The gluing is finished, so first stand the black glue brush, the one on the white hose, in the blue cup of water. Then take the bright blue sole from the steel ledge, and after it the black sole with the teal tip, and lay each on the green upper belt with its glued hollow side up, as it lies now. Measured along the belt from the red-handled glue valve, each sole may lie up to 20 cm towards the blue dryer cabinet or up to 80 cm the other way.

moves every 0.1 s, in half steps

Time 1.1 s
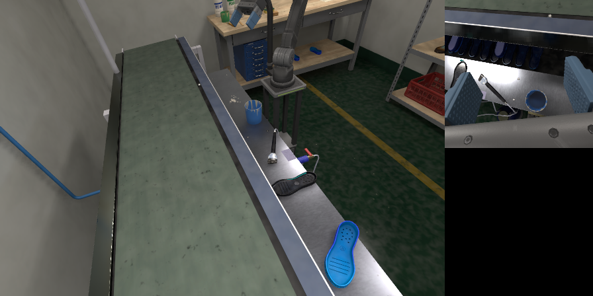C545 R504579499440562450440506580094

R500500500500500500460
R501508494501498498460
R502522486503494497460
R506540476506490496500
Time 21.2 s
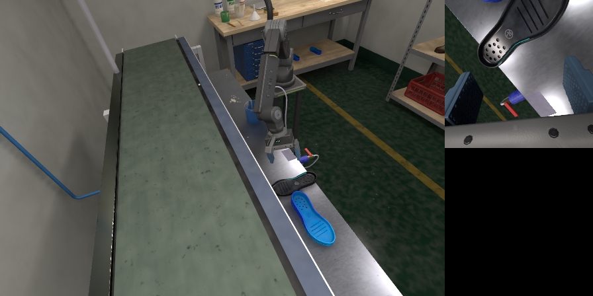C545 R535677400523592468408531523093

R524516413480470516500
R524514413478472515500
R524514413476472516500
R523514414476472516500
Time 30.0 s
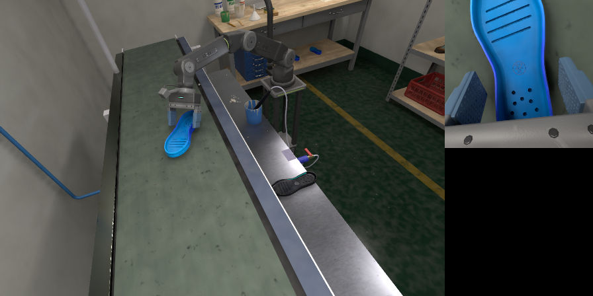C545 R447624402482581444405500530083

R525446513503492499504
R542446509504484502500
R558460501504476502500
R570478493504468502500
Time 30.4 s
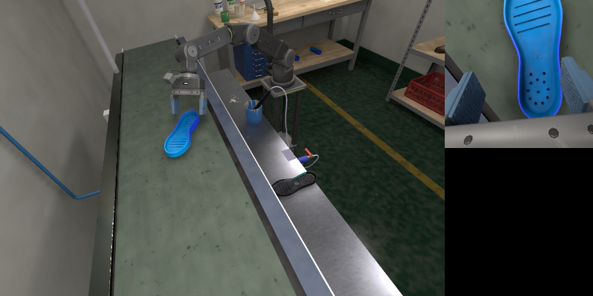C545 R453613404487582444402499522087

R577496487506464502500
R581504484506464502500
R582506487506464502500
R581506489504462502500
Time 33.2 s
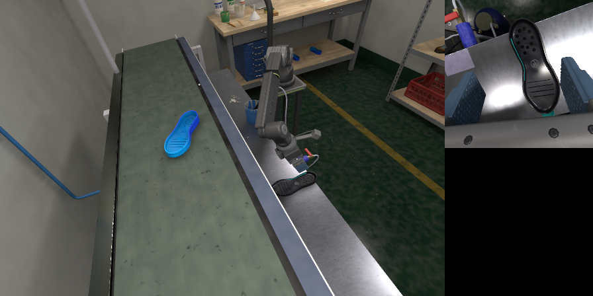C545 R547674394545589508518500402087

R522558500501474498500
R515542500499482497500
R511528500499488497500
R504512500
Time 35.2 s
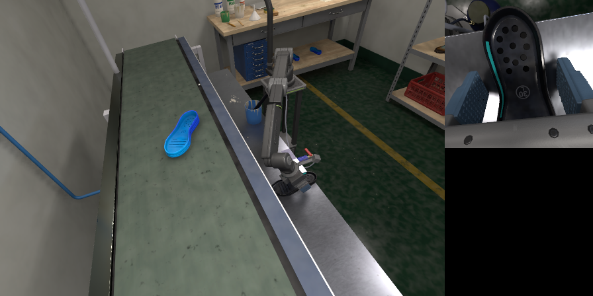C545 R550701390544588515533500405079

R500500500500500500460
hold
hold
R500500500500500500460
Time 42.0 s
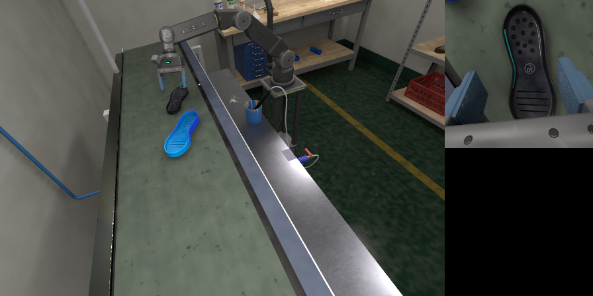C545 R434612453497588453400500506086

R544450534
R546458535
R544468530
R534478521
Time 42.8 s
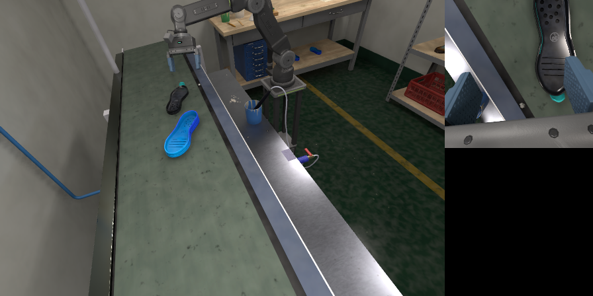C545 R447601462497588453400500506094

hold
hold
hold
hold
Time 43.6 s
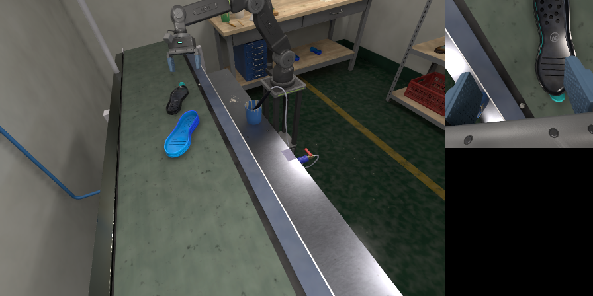C545 R447601462497588453400500506094

hold
hold
hold
hold
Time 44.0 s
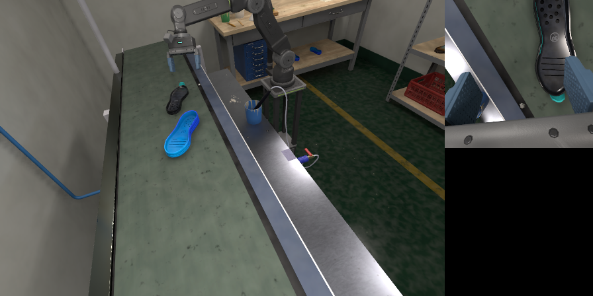C545 R447601462497588453400500506094

done
